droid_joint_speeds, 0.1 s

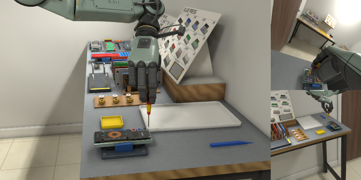R joints 7 45 39 -37 -108 122, 642 -207 145, -6 -10 -99, -68 -72 12, 1, tips 21 45 148, 31 67 150, 8 63 149, -13 50 71. Torso joints 824. Base. Camera 245 -787 425, 49 80 -35, 85 -52 0

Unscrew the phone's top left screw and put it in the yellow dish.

[0.00, 0.03, -0.08, 0.02, 0.01, 0.00, 1.00, 0.000, 0.000, 0.000, 0.000, 0.000, 0.000, 0.000, 0.000, 0.000, 0.000, 0.000, 0.000, 0.000, 0.000, 0.000, 0.00]
